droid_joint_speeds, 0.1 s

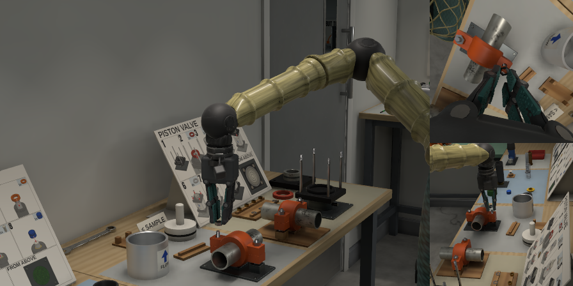R joints 130 46 54 114 113 75 -34, 668 -204 124, 0 1 -100, 100 0 0, 16. Torso joints 505. Camera 169 1319 683, 31 -92 -23, -95 -31 -2

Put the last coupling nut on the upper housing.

[-0.02, 0.00, -0.01, 0.00, -0.01, -0.02, 0.00, 1.00, 0.000]
